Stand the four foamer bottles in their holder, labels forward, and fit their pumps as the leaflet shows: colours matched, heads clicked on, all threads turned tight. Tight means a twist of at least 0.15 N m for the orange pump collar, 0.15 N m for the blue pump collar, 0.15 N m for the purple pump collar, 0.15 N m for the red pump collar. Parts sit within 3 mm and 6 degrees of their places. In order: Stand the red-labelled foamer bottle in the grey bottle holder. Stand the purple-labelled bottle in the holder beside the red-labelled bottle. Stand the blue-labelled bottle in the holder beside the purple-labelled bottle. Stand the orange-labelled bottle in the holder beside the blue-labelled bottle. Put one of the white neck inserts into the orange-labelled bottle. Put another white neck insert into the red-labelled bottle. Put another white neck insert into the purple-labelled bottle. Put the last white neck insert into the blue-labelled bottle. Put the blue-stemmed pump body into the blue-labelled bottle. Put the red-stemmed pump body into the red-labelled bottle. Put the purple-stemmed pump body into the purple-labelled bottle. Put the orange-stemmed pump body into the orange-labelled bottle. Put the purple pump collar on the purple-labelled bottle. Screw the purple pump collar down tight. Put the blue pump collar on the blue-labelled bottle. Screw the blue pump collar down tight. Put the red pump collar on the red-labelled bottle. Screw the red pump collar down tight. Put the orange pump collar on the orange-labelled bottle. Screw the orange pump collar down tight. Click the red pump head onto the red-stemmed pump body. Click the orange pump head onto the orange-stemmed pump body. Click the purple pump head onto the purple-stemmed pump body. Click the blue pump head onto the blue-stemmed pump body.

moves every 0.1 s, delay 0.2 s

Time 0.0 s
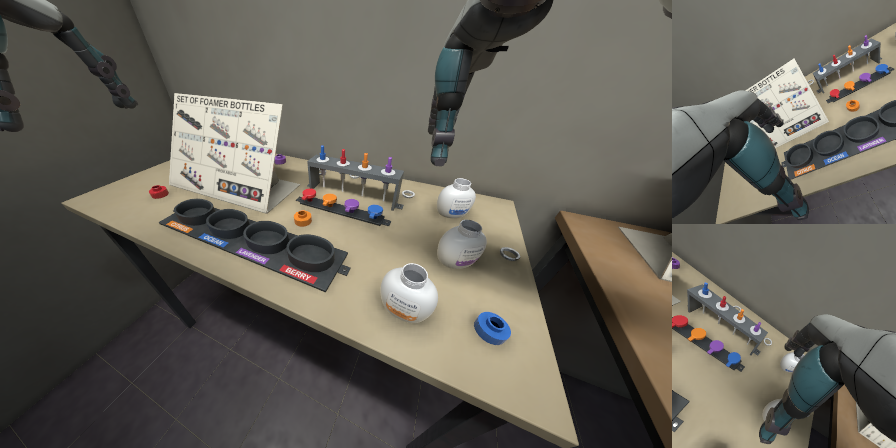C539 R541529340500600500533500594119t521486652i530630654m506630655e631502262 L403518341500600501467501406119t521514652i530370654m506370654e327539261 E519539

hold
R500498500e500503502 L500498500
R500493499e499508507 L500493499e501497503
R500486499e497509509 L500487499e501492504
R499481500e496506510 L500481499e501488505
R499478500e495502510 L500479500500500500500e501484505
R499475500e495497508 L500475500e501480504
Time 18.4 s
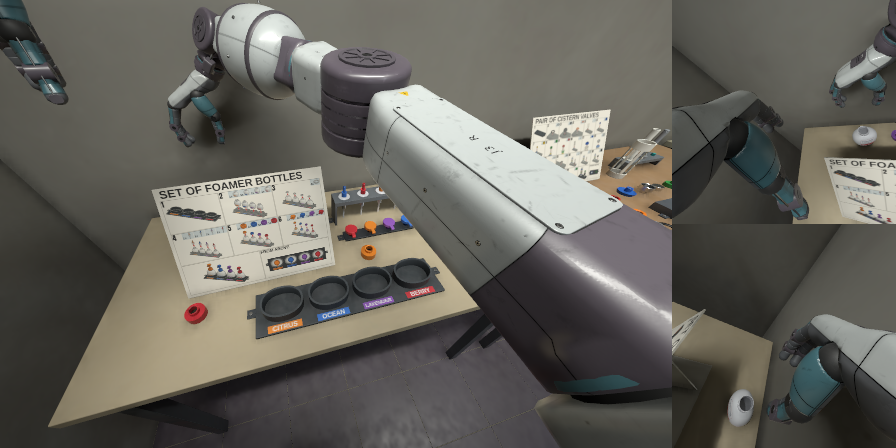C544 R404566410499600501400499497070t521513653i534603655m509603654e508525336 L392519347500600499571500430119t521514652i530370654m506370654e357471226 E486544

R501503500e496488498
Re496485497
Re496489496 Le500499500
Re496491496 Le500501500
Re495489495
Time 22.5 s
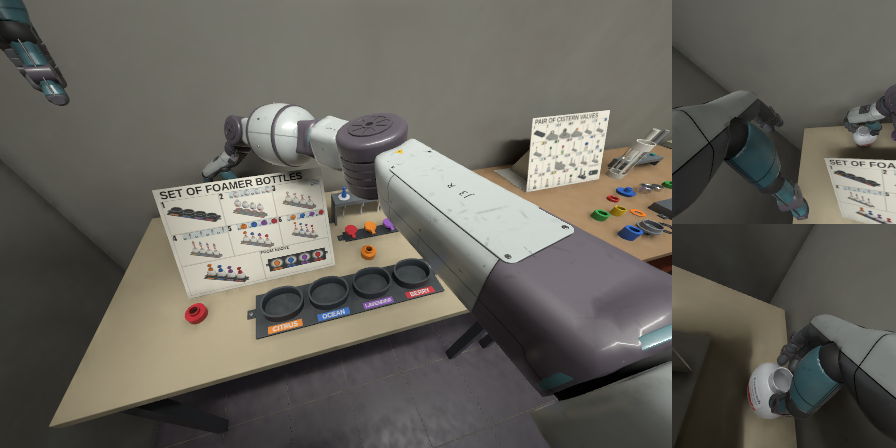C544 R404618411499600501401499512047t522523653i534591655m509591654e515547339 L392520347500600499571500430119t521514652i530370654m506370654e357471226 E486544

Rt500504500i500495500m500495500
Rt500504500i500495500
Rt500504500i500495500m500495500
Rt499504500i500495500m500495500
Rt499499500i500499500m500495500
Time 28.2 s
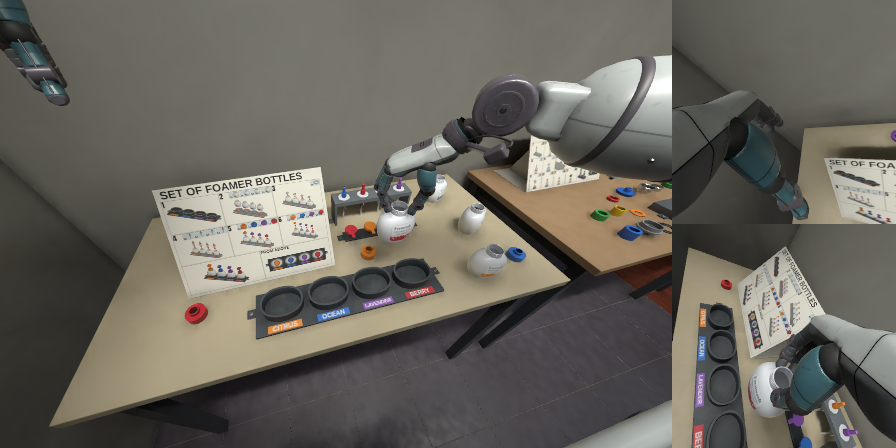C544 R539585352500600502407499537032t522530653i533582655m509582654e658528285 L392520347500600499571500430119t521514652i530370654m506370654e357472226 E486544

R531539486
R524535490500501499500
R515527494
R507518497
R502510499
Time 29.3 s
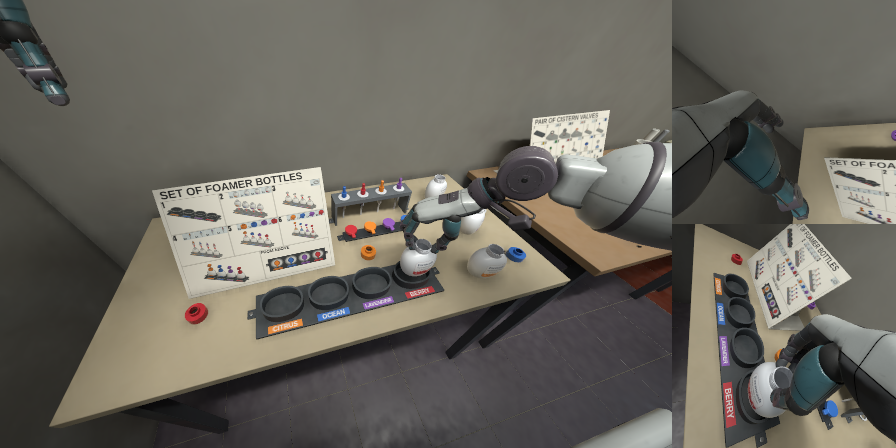C544 R555608345500600502408499540032t522530653i533582655m509582654e667541265 L392520347500600499571500430119t521514652i530370654m506370654e357471226 E486544

R500516500
R499516500500499500500
R500514499
R500510500
R500507500
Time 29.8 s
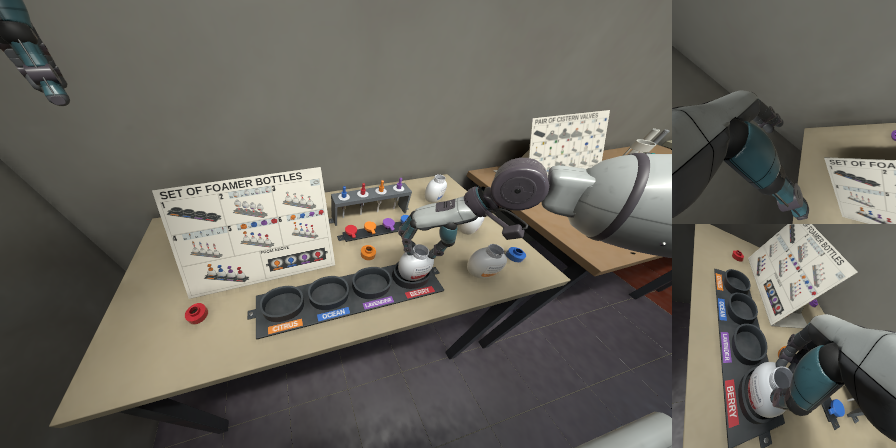C544 R555614345499600502408499540032t522530653i533582655m509582654e667542266 L392520347500600499571500430119t521514652i530370654m506370654e357471226 E486544

hold
hold
R500501500
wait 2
R500500500t500507498i500496499m500497499
Rt499500500i500499500m500499500
Rt500499500i500501500m500501500
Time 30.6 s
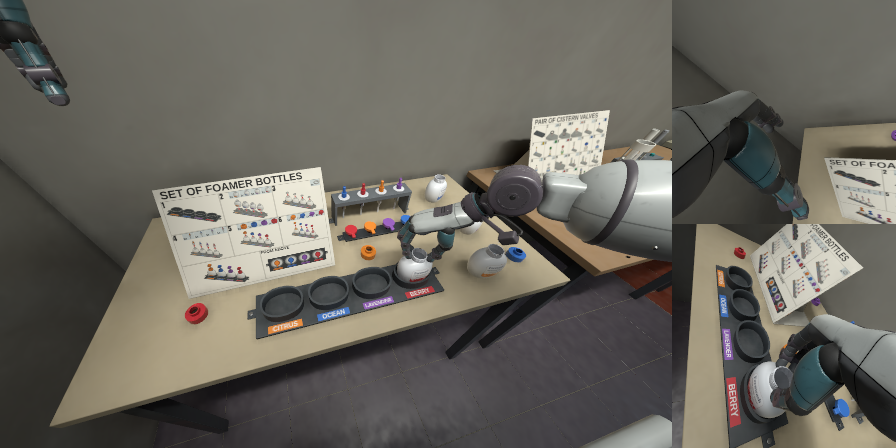C544 R555617345499600502408499539032t522530653i533583655m509582654e667542267 L392520347500600499571500430119t521514652i530370654m506370654e357471226 E486544

hold
Rt501500500i500501500m500501500
R500499500t500501500
R500495500t500497500i500504500m500503500
R501490500500501500500t500493500i499509500m500509500
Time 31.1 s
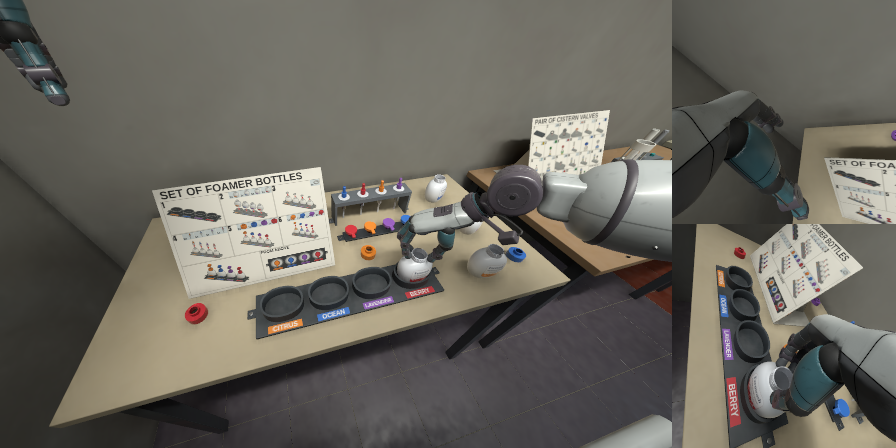C544 R555617345499600502408499539036t522528653i534584655m509584654e667542267 L392520347500600499571500430119t521514652i530370654m506370654e357471226 E486544

R505484504500503500500t500490500i500512500m500512500
R510481508500506500500t500490500i500511500m500512500
R520482517500511501500t499490500i500510500m500511500
R529486524500515500500i500507500m500508500
R537491531500520500500
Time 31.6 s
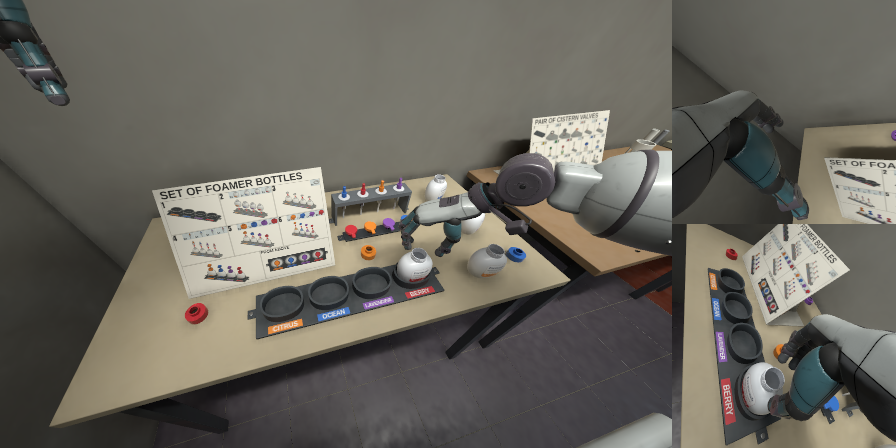C544 R558610347499600502410499545059t522518653i534597655m509597654e668542265 L392520347500600499571500430119t521514652i530370654m506370654e357471226 E486544

R542495534500522500500t500499500e503506487
R544497535500523500500e503507489
R544497535500523500500e501505492
R543496536500524499500e500501496
R543496536501524499500
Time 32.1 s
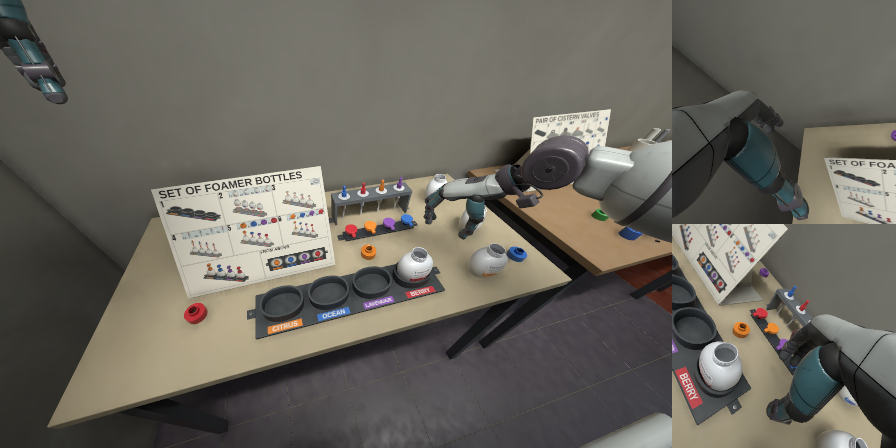C544 R578605362499600501432498573070t521512653i534603655m509603654e670543257 L392519347500600499571500430119t521514652i530370654m506370654e357471226 E486544

R543497536501524499500
R543498536501523499500
R543498536501523499500
R543498536501523499500
R542499534500523499500
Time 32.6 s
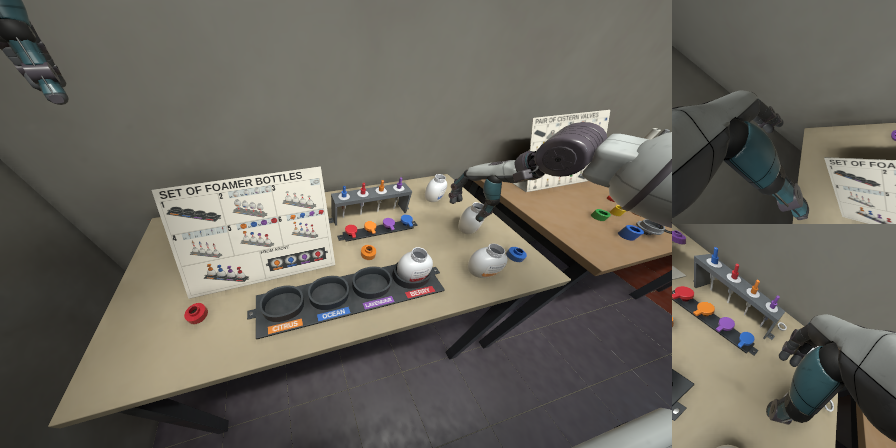C544 R600604380499600501467499594070t521512653i534603655m509603654e670543258 L392520347500600499571500430119t521514652i530370654m506370654e357471226 E486544

R538502531500521499500
R530507526501517499500
R522512518501512499500
R511513510501506499500
R504511504
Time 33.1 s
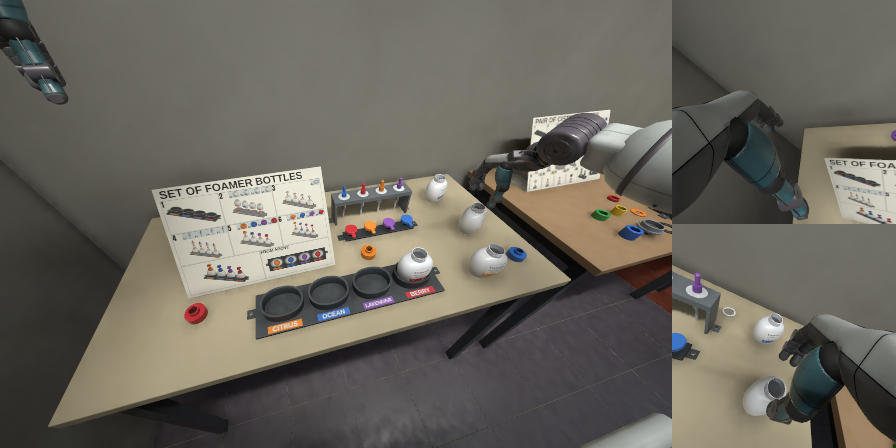C544 R618605395498600501501499600070t521513653i534603655m509603654e668541264 L392520347500600499571500430119t521514652i530370654m506370654e357471226 E486544

hold
R500502500
hold
hold
R500503500t500504500i500497500m500497500
R500507499t500505500i500495500m500495500
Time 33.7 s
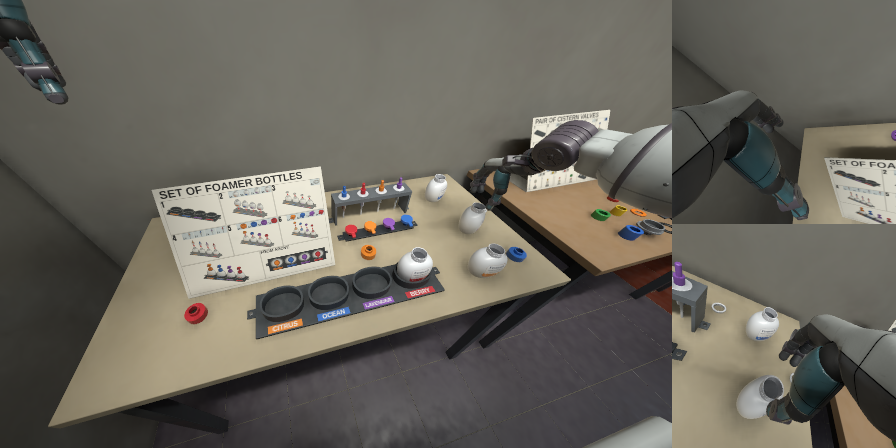C544 R620609397499600501504499600070t521513653i534603655m509603654e667541266 L392519347500600499571500430119t521514652i530370654m506370654e357471226 E486544

R499513499t500505500
R499516499500501499500t500504500i500495500m500495500
R499517499t500504500i500495500m500495500
R499515499t500505500i500495500m500494500
R499510500t500507500i500494500m500495500
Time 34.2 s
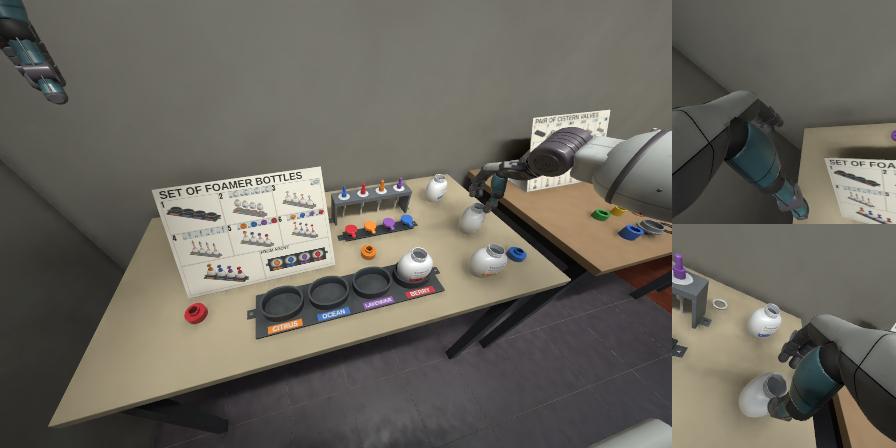C544 R620613397500600501505499600060t521518653i534598655m509598654e667541266 L392519347500600499571500430119t521514652i530370654m506370654e357471226 E486544

R500506500t500504500i500494500m500495500
R500503500t500504500m500496500
Rt500500499i500499500m500500501
Rt500505499i500497499m500498499
Rt500501500i500498500m500499500
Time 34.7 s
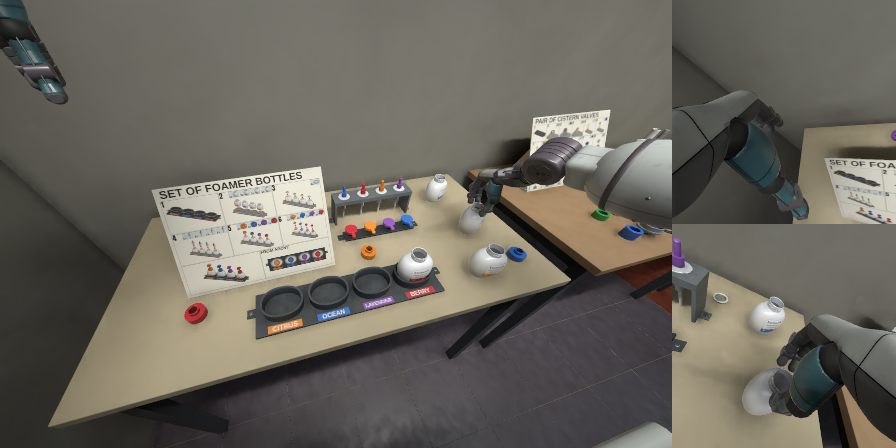C544 R620618397500600501505499600045t522524653i534589655m509590654e667542267 L392519347500600499571500430119t521514652i530370654m506370654e357471226 E486544

Rt500504500i500495500m500495500
Rt500503500
Rt500504500i500495500m500495500
Rt500499500i500498500m500495500
Ri500499500m500495500
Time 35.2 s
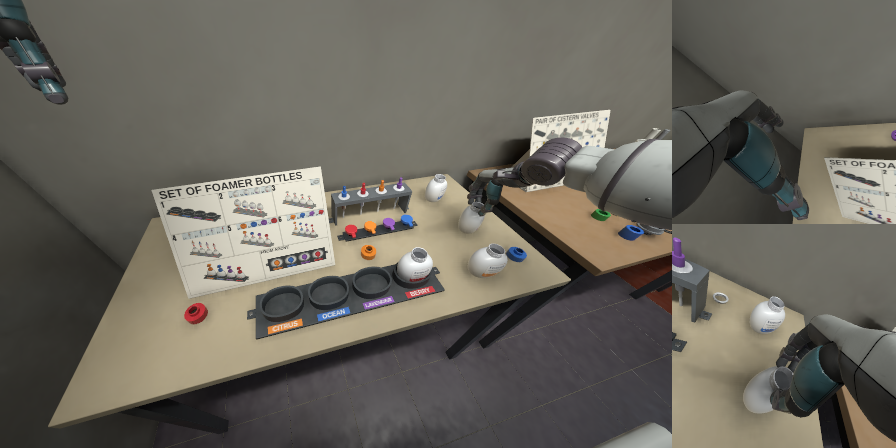C544 R620618397500600501505499600037t522528653i534585655m509586655e667542267 L392519347500600499571500430119t521514652i530370654m506370654e357471226 E486544

Rt500501500i500498500m500499500
Rt500508499i500496499m500499499
Rt501514498i499494498m500497498
Rt501511498
Rt501511498i499494499m500495499
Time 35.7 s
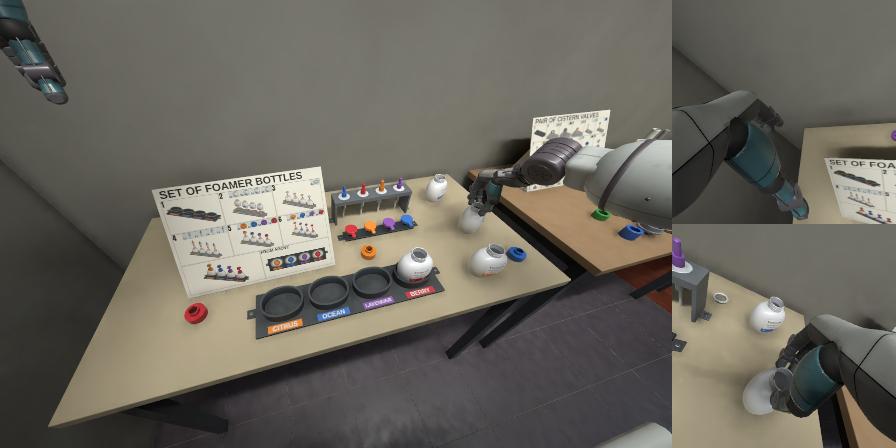C544 R620618397500600501505499600035t522528653i534583655m509583655e667542267 L392520347500600499571500430119t521514652i530370654m506370654e357471226 E486544

hold
hold
R500495500t501511498m500495498
R499490499
R493481496500501500500t501512498i499493498
R485475491499503500500
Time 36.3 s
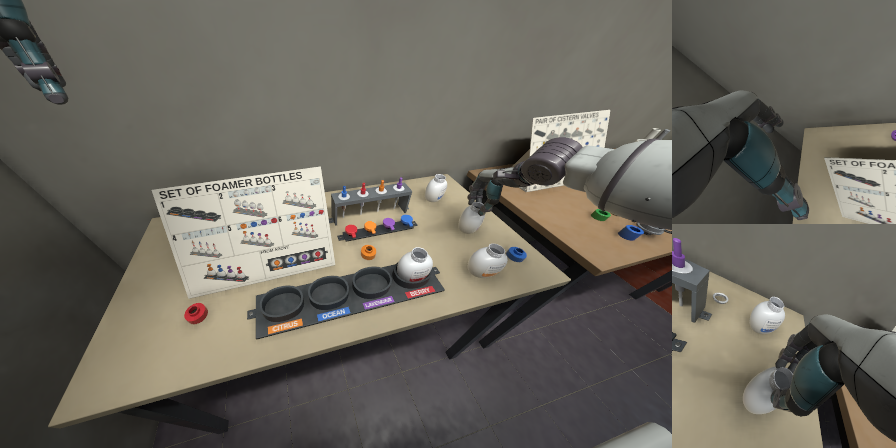C544 R620618397500600501505499600033t521530653i534582655m509583655e667542267 L392520347500600499571500430119t521514652i530370654m506370654e357471226 E486544

R475471484499505500500t501513497m499495498
R466471478500506500500t502514497i499493498m499494498
R460471475500507500500
R456472473500508500500
R455473472499509500500
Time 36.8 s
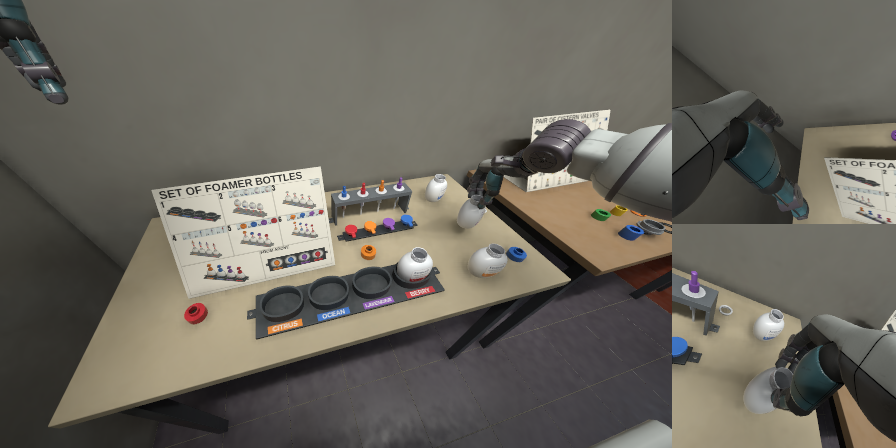C544 R611606391500600501511499599032t521530653i534582655m509582654e667541265 L392520347500600499571500430119t521514652i530370654m506370654e357471226 E486544

R454474472499509500500
R454474472499509500500
R454474472499509500500e491488524
R454474472499509500500e488484527 Le501498500
R454476471499509500500
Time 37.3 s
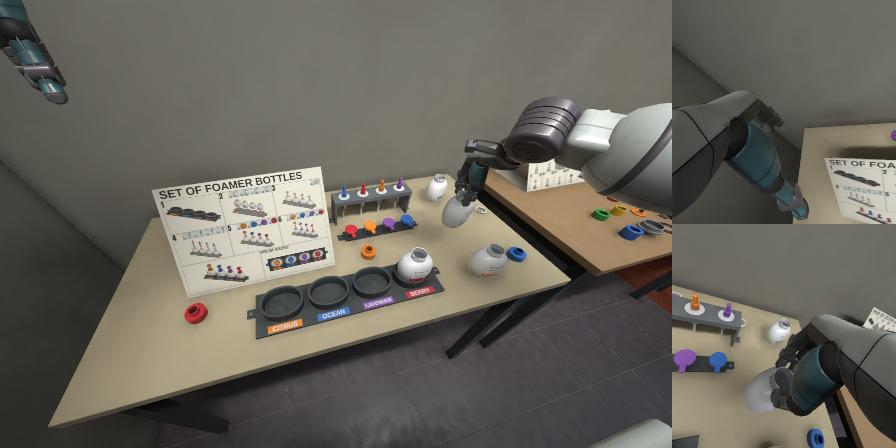C544 R588592377499600501526499597032t522530653i534582655m509582654e666539270 L392519347500600499571500430119t521514652i530370654m506370654e357471226 E486544

R453482470498509499500
R451486470498509500500
R450493470499509500500e472480543
R450498469499509500500e468478545
R451504470499509499500e461479549
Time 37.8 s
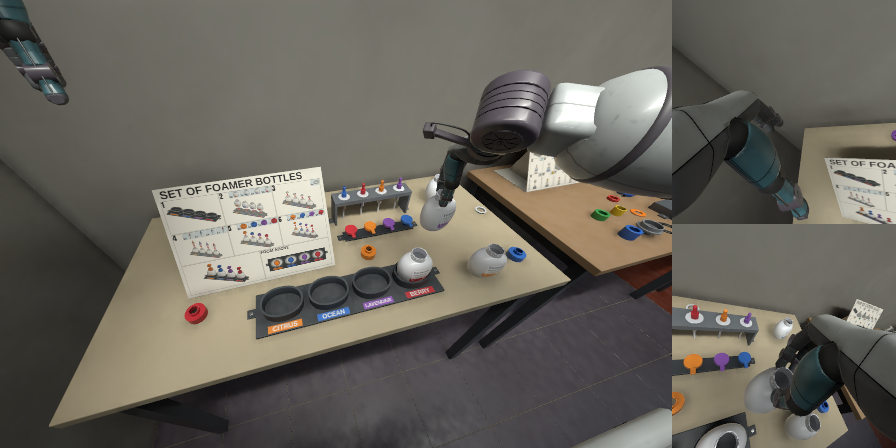C544 R565582362499600501541499591032t522530653i534582655m509582654e658532285 L392520347499600499571500430119t521514652i530370654m506370654e357471226 E486544

R452510471498509499500e458484550
R455521473498509500500e456491548
R458529475499508500500e454497546
R462537477499507500500e452495542
R466540479499506500500e452495538
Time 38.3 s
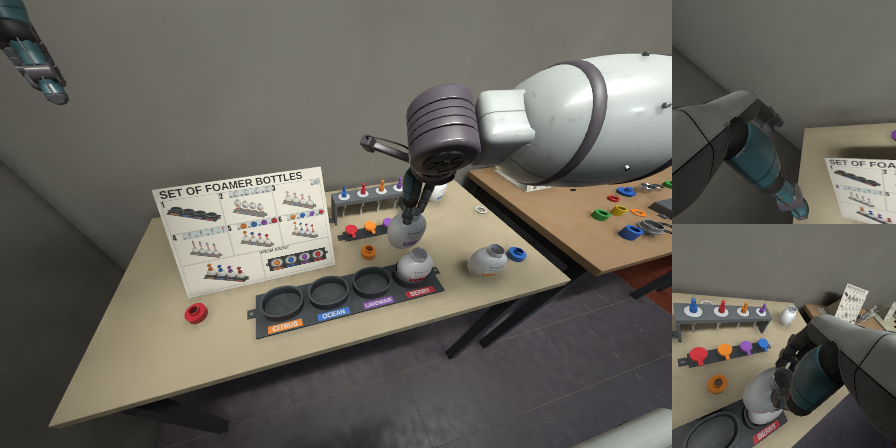C544 R541585347499600500555500583032t522530653i534582655m509582654e640523308 L392520347499600499571500430119t521514652i530370654m506370654e357471226 E486544

R474538483499505500500e460501531
R480532487499504500500e469508523
R489523493
R496515496
R500507499
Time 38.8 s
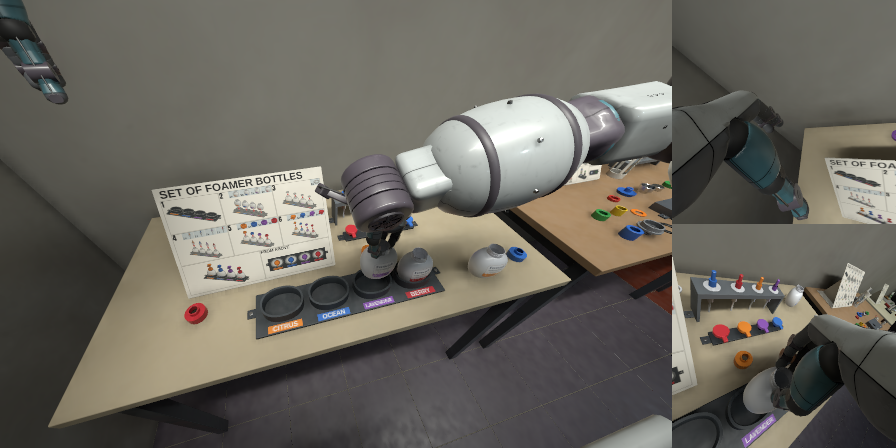C544 R526603337500600500564501577032t522530653i534582655m509582654e619524325 L392520347500600499571500430119t521514652i530370654m506370654e357471226 E486544

hold
hold
hold
R500503499
R500508499501500500500
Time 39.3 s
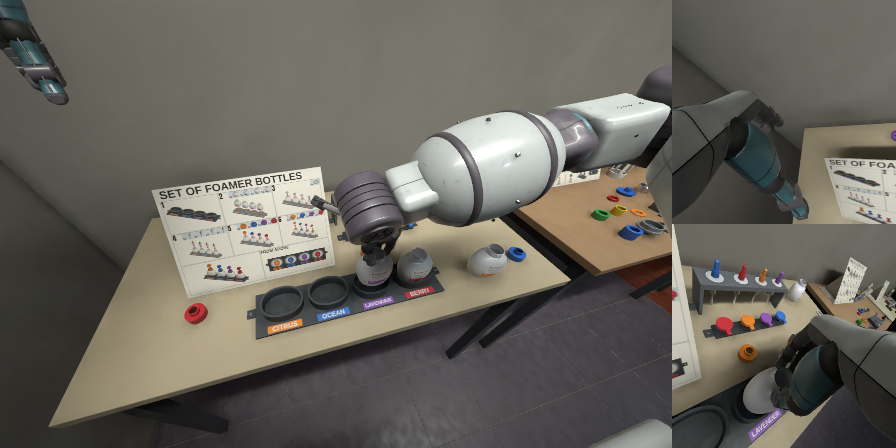C544 R524608337499600499564501577032t522530653i534582655m509582654e616526327 L392520347500600499571500430119t521514652i530370654m506370654e357471226 E486544

R500514499
R500518499501500500500
R501519499e497508503
R501516499
R500511500
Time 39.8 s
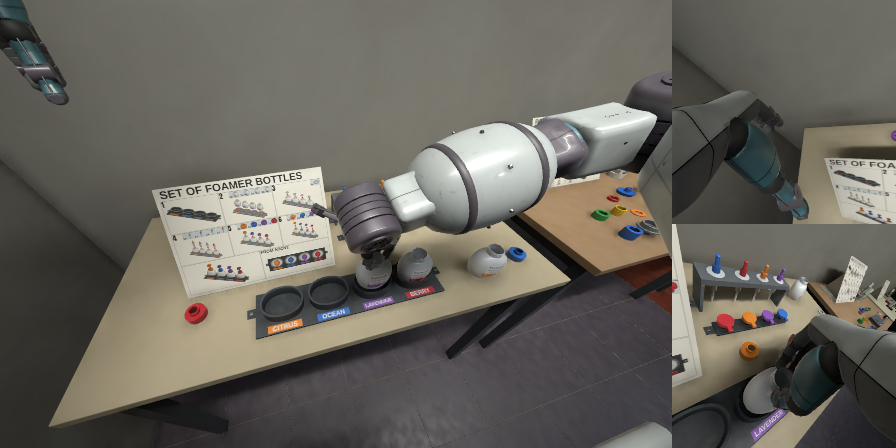C544 R524613336499600500564500577032t522530653i534582655m509582654e616529328 L392520347500600499571500430119t521514652i530370654m506370654e357471226 E486544

R499506500
R500504500
Rt500514497m500495499
hold
hold
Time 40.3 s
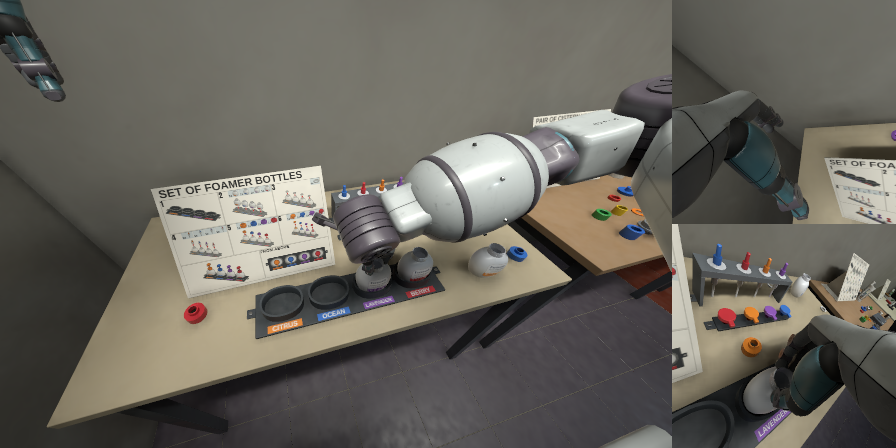C544 R525616336500600501564500577032t522530653i534582655m508582654e615530329 L392519347500600499571500430119t521514652i530370654m506370654e357471226 E486544

R500502500t500507498i499496499m500498499
R500500500t501500500i500499500m500499500
Ri500501500m500501500
Rt501500500
Rt500499500i500501500m500501500
R500499499t500501500
R500495500t500497500i500504500m500504500
R501490501t500493500i500510500m500508500
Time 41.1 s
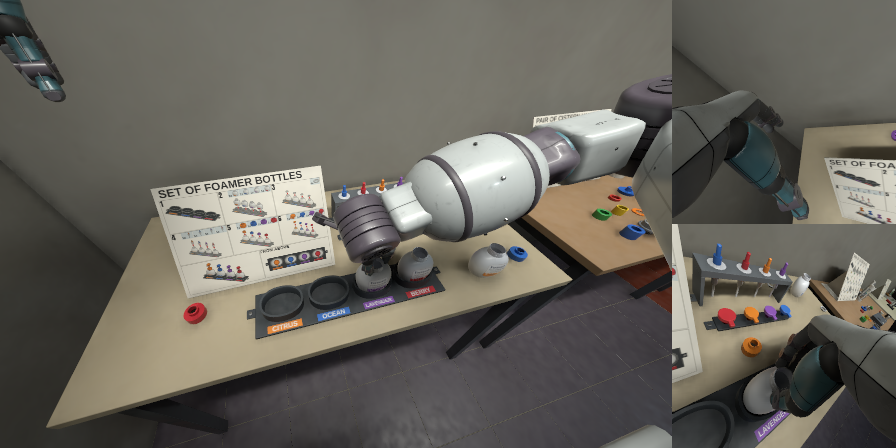C544 R525616336499600500564500577036t522527653i534583655m508583654e615530329 L392519347500600499571500430119t521514652i530370654m506370654e357471225 E486544

R504481505500498500500t500490500i500512500m500511500
R508475511500496500500t500490500i500512500m500512500e517484487
R515474521500494500500t500490500i500511500m500512500e528483480
R522478529500492500500t500494500e536487473
R529485537500489500500t500497500
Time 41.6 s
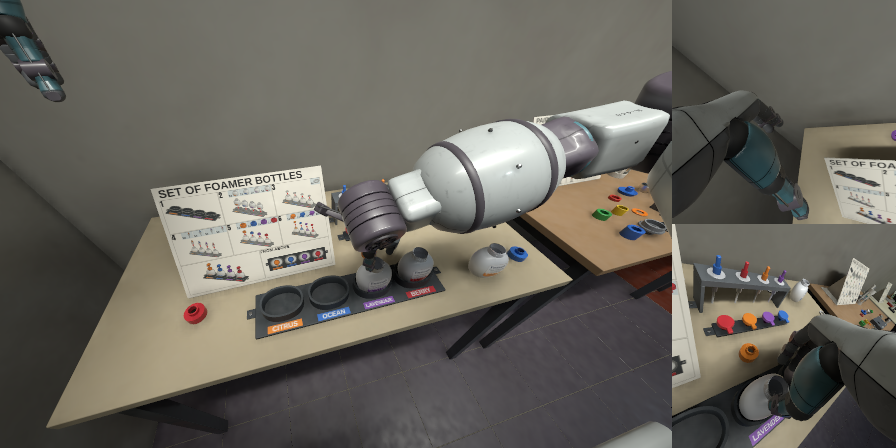C544 R526609338499600500562500579057t522518653i534596655m509595654e619527326 L392519347500600499571500430119t521514652i530370654m506370654e357471225 E486544

R531490544501487501500
R534498546500487500500
R534500546500486500500e536507465
R534500546501486500500e532506467
R534500547501486501500
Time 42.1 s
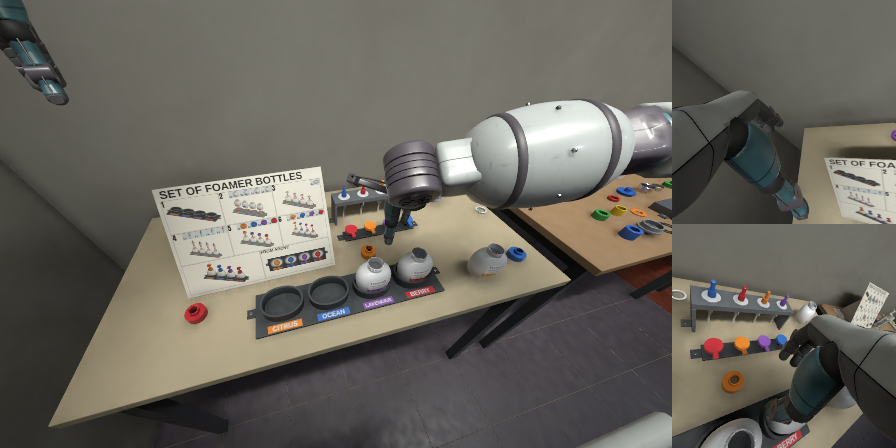C544 R540603357500600500546500589070t521512653i534603655m509603654e638526310 L392520347500600499571500430119t521514652i530370654m506370654e357471226 E486544

R535500547501487501500
R535501547501487501500
R535501547501486501500e514507482
R534501547501486500500e510504487
R534500547502487500500e508503491
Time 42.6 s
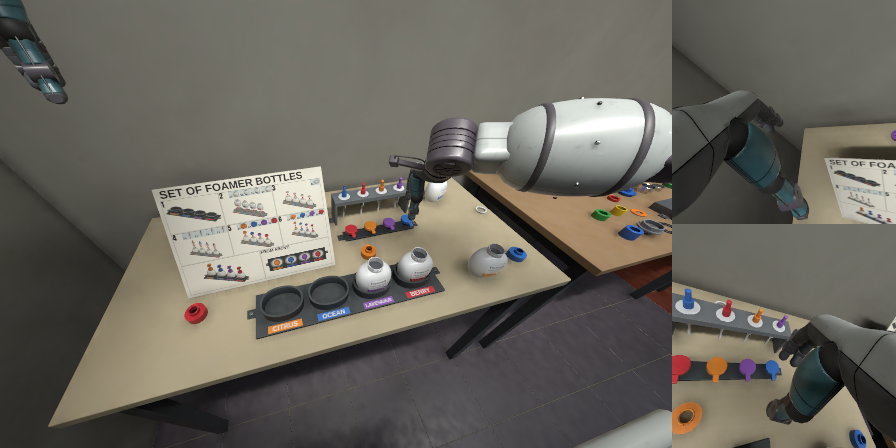C544 R557602380500600499523501597070t521512653i534603655m509603654e650530297 L392519347500600499571500430119t521514652i530370654m506370654e357471226 E486544

R534501546501487501500e505503495
R534500547501486501500e502502499
R534500547501486501500e498500504
R534501547501487500500e494500509
R534501547501487500500e492499512
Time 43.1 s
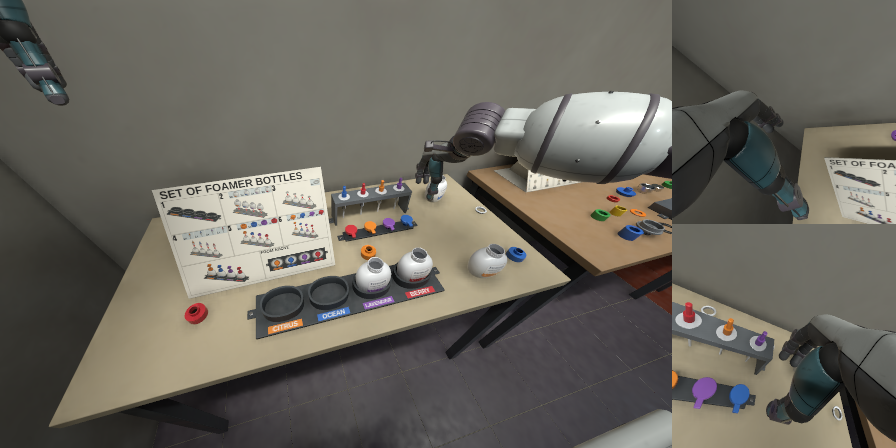C544 R574602404500600500499500600070t521512653i534603655m509603654e653531294 L392520347500600499571500430119t521514652i530370654m506370654e357471226 E486544

R534502547501486500500e488500516
R533501547501486500500e485501519
R532503546501487501500e482503522
R529506542501489501500
R524511534501491500500
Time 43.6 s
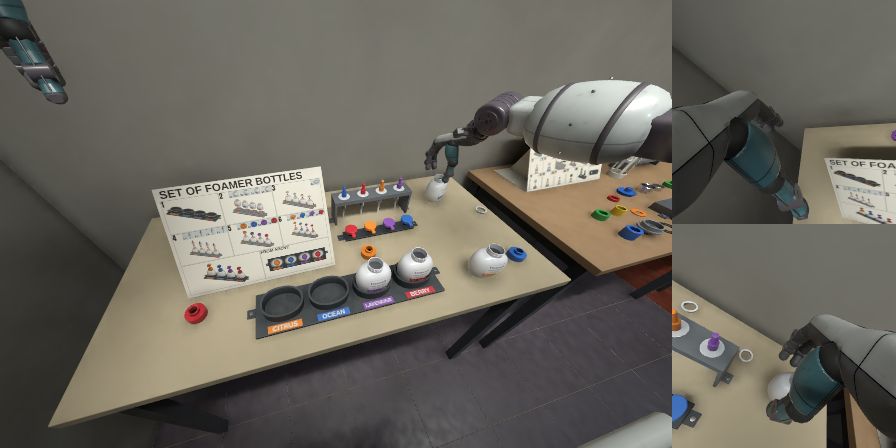C544 R592602428500600500475500597070t521512653i534603655m509603654e648531300 L392519347499600499571500430119t521514652i530370654m506370654e357471226 E486544

R517515524501493499500
R509516513
R503512505500499500500
R501506501
R500502500
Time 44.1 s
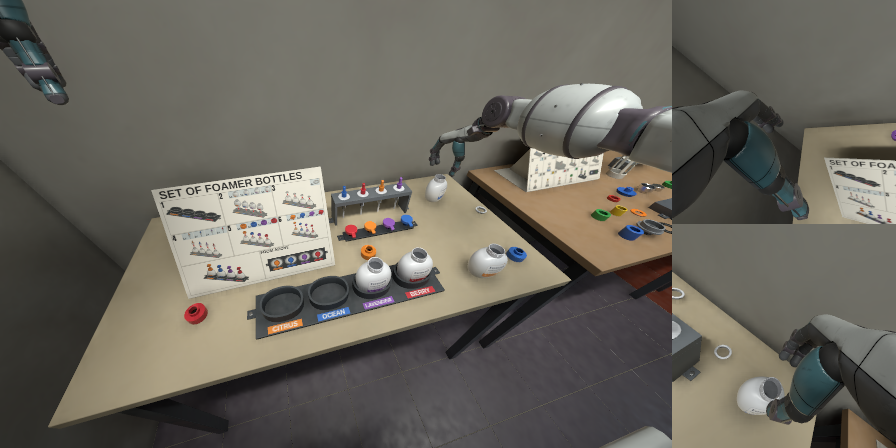C544 R603608443500600501461499592070t521512653i534603655m509603654e639535310 L392520347499600499571500430119t521514652i530370654m506370654e357471225 E486544

hold
hold
hold
R500503499t500505500i500497500m501497500
R500506499t500506500i500495500m501495500
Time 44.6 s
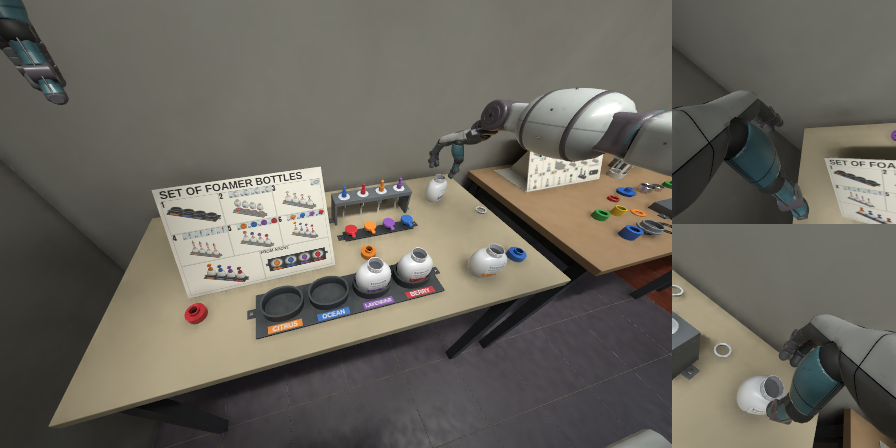C544 R603609443499600501461499592070t521512653i534603655m509603654e639536311 L392520347500600499571500430119t521514652i530370654m506370654e357471226 E486544

R500512499t500506500
R500515499t500504500i500495500m500495500
R500517499t500504500i500495500m500496500
R500514500t500501500i500499500m499500500
R500509500t500506500i500497500m500498500
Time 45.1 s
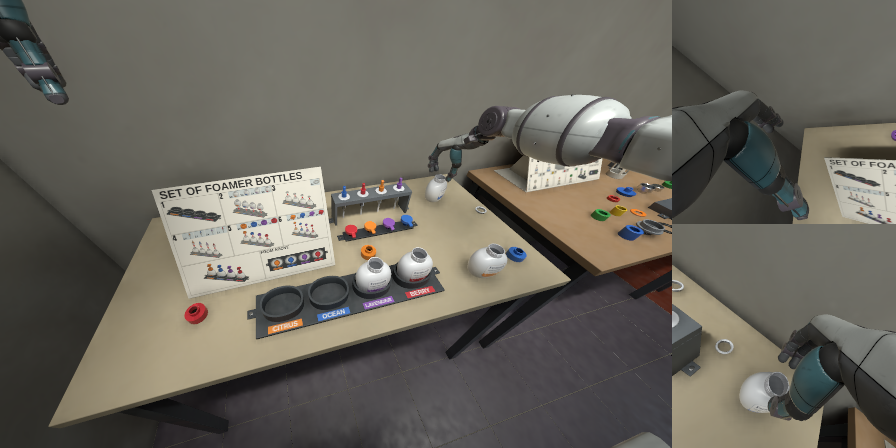C544 R603614443499600501461499592058t522519653i534597655m509597654e639538311 L392520347500600499571500430119t521514652i530370654m506370654e357471226 E486544

R500506499t500501500i500497500m500498500
R500503499t500504500i500494500m500496500
Rt500504500i500494500m500496500
Ri500496500m500496500
Rt500504500i500495500m500496500
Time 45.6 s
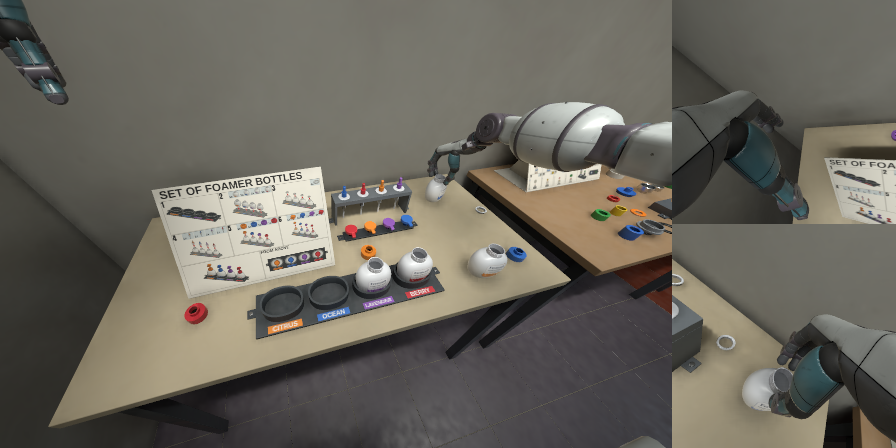C544 R603618443499600501461499592049t522523653i534591655m509593654e638540311 L392520347500600499571500430119t521514652i530370654m506370654e357471226 E486544

Rt499504500i500494500m500496500
Rt499504500i500494500m500496501
Rt500504500i500494500m500496501
Rt500499500i500499500m500495500
Rt500499500m500494500
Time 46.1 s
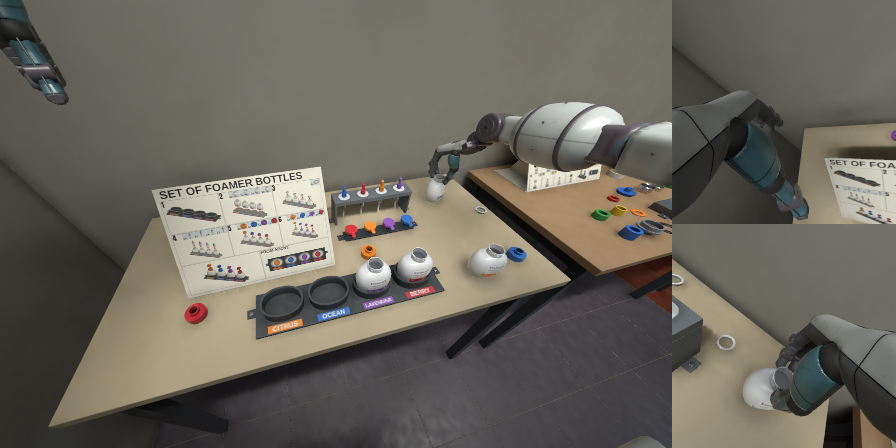C544 R603618443499600501461499592037t521528653i534584655m509587655e638540311 L392520347500600499571500430119t521514652i530370654m506370654e357471226 E486544

Rm500494499
Rt501505499i499496499m500499499
Rt501512498i499494499m500498499
Rt501517497i499492498m500496498
Rt501514497
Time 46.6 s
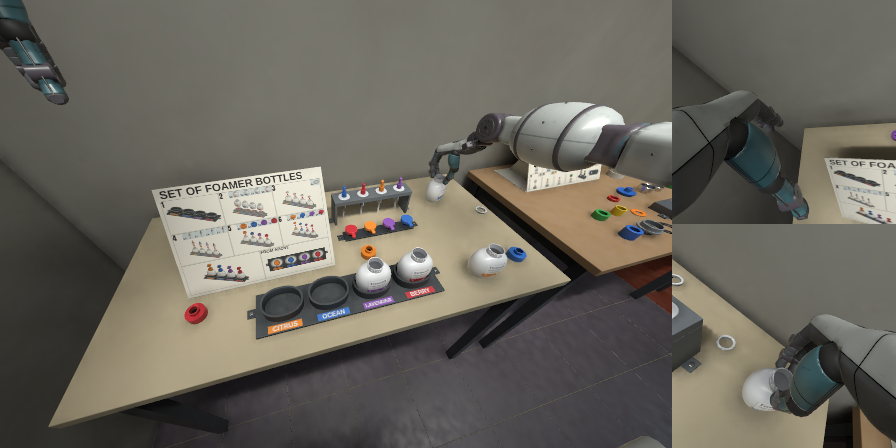C544 R603618443499600501461499592035t521527653i534582655m509582655e638540311 L392520347500600499571500430119t521514652i530370654m506370654e357471226 E486544

Rt501510498i499493498m500496498
hold
hold
R499495500i499494499e500496500
R499489499e501492499
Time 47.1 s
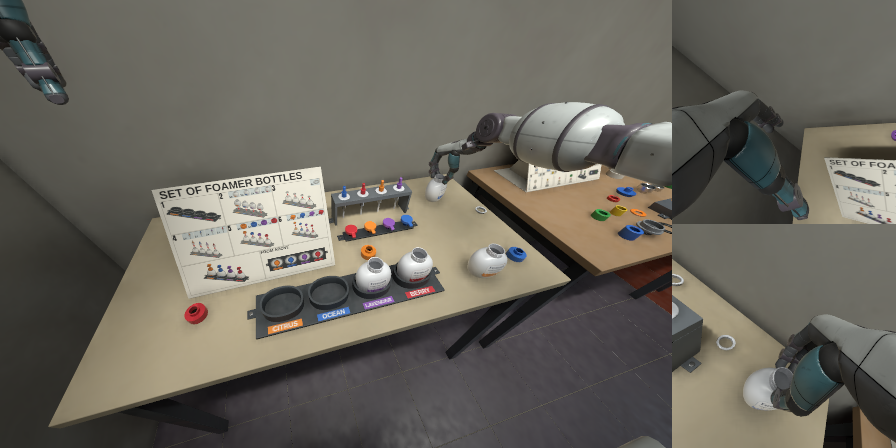C544 R603618443499600501461499592033t521529653i534582655m509582654e638540311 L392520347500600499571500430119t521514652i530370654m506370654e357471226 E486544

R495479496e504487495
R491471491500501500500
R485463484500502500500t501511498
R480459477500503500500
R474458472500503500500t501513498i499493498m499495499
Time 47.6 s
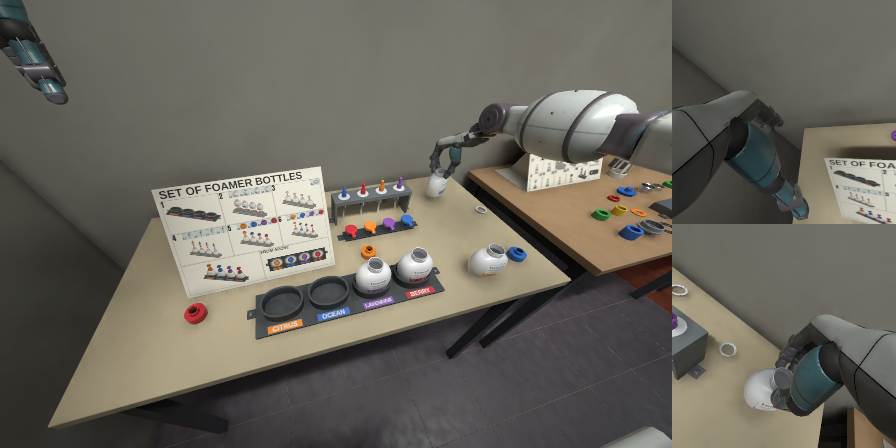C544 R600609440499600501462499593033t521529653i534582655m509582654e640535309 L392520347500600499571500430119t521514652i530370654m506370654e357471226 E486544

R472459470500504500500t501514497i499492497
R469465468499504500500m500494498e511485483
R468472466499504500500t501514497
R465482464499504500500i499492498
R463491461499505500500
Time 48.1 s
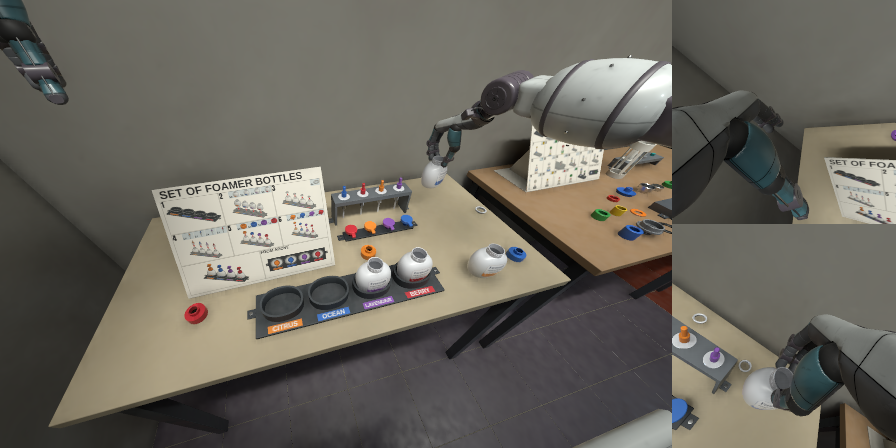C544 R587590425500600501468499595032t521530653i534582654m509582654e648528300 L392520347500600499571500430119t521514652i530370654m506370654e357471226 E486544

R460496459499505500500
R460498458499505500500e504495493
R459500458499505500500
R459500458499505500500
R459500458499505500500
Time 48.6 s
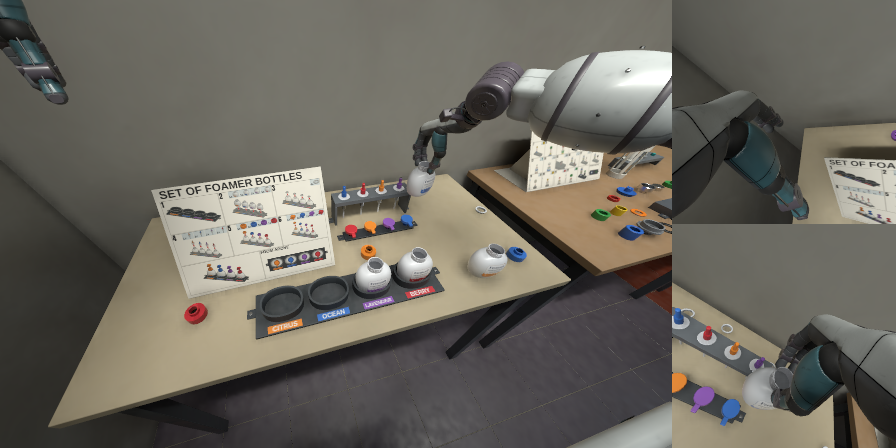C544 R567585405500600501477499597032t521530653i534582654m509582654e651526294 L392519347500600499571500430119t521514652i530370654m506370654e357471226 E486544

R460501457499505500500e495495506
R460501457499505500500e492492509
R459500458499505500500e490490512
R459501458499505500500e486491516
R459499458499505500500e484488518
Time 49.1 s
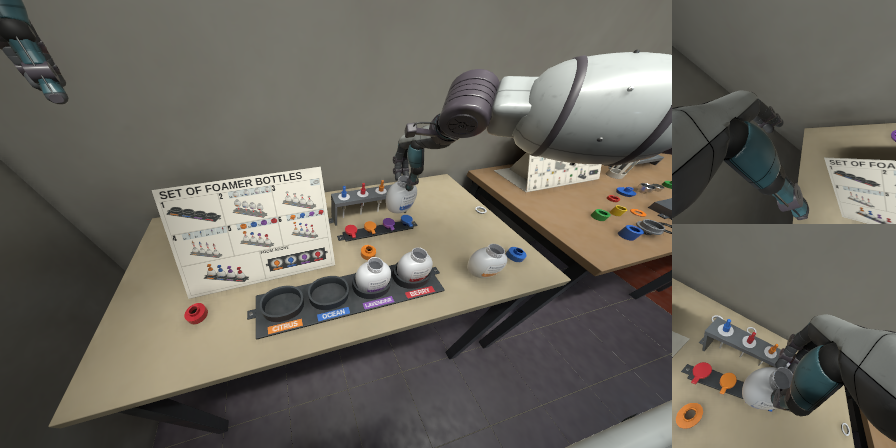C544 R547586383500600501486499599032t521530653i534582654m509582654e650524296 L392519347500600499571500430119t521514652i530370654m506370654e357471226 E486544

R460500458499505500500e480487521
R459500458499505500500e474485525
R459501458499505500500e471484527
R459500458499505500500e466484529
R460500458499505499500e461482531
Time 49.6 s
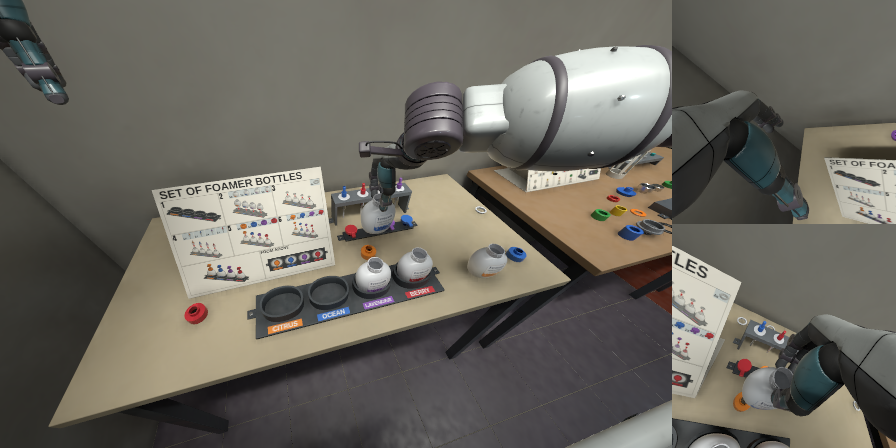C544 R526586362499600500495500600032t521530653i534582654m509582654e641518306 L392520347499600499571500430119t521514652i530370654m506370654e357471226 E486544

R460503459499505499500e455483533
R462510461499505500500e451486532
R464518463499504500500
R468527467499504500500
R472534471499503499500
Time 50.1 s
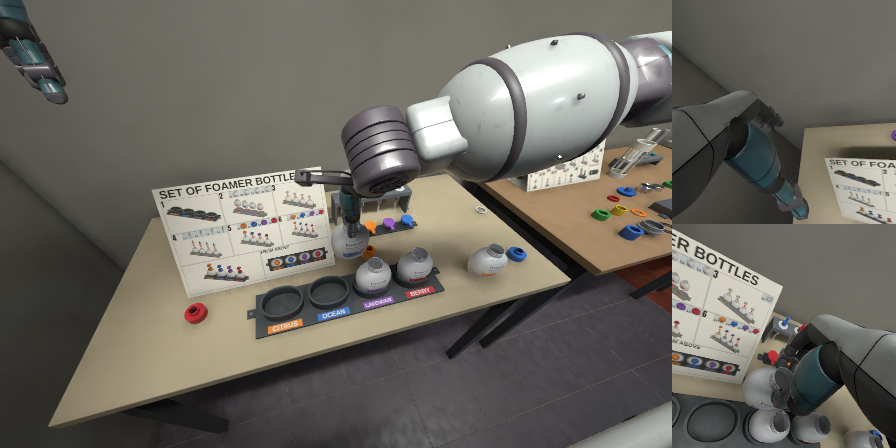C544 R506588341499600500504500600032t521530653i534582654m509582654e621510321 L392519347499600499571500430119t521514652i530370654m506370654e357471226 E486544

R479536477499503500500e455514524
R484532483
R491523491500501500500
R496515496t501510498i499494499m499497499
R500506499m499496499
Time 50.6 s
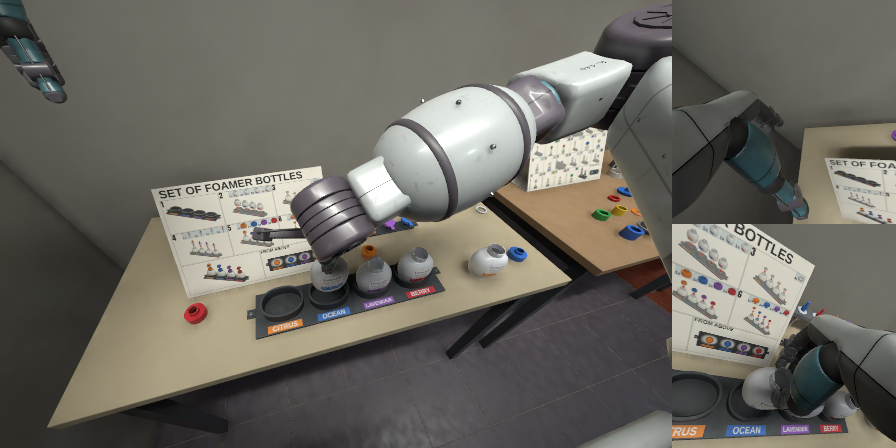C544 R495604329500600499509501600032t521530653i534582654m509582654e598515334 L392519347500600499571500430119t521514652i530370654m506370654e357471225 E486544

hold
Rm500496499
hold
hold
R500504500
R500509500499500501500
